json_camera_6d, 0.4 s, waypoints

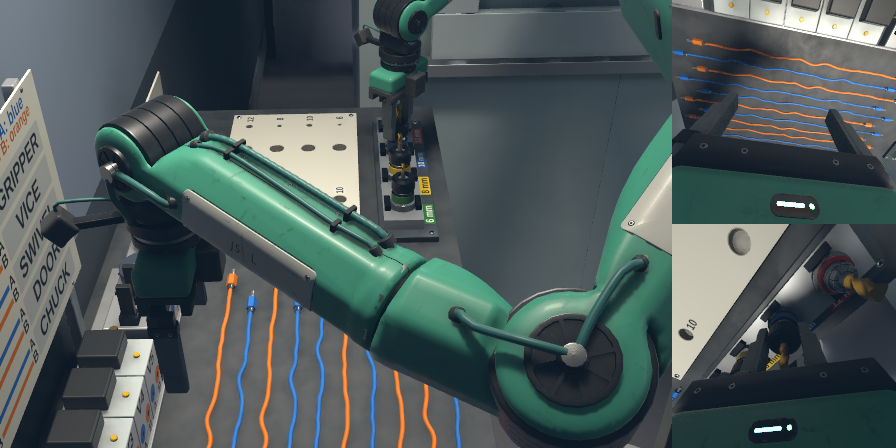R 108 -170 1490, 1 81 58, 62 -46 63, 37. L -144 107 813, 3 81 59, 1 -59 81, 110. Base. Camera 1676, -2 -81 -59
{"right": {"position": [0.108, -0.170, 1.490], "rotation": [-0.782, -0.355, 0.512, 0.623, -0.459, 0.633], "gripper": 0.037}, "left": {"position": [-0.144, 0.107, 0.813], "rotation": [-1.000, 0.015, 0.024, 0.010, -0.586, 0.810], "gripper": 0.110}, "base": [0.000, 0.000, 0.000]}

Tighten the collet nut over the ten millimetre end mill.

{"right": {"position": [0.110, -0.169, 1.489], "rotation": [0.014, -0.579, 0.815, 1.000, -0.007, -0.022], "gripper": 0.025}, "left": {"position": [-0.144, 0.106, 0.812], "rotation": [-1.000, 0.015, 0.024, 0.011, -0.586, 0.810], "gripper": 0.110}, "base": [0.000, 0.000, 0.000]}
